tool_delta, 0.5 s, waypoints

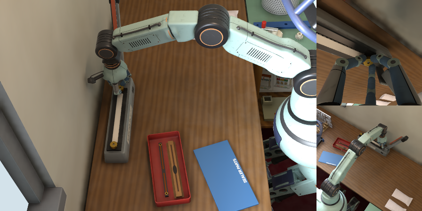R -240 1229 1097, 0 99 14, 1 -14 99, 16, tips 0 -17 146, 12 5 145, -11 15 146. Base. Camera 1317, -6 77 63, 100 8 0

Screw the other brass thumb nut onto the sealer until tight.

R497501490500500500513t500493500i509504501m492502501 B500500500
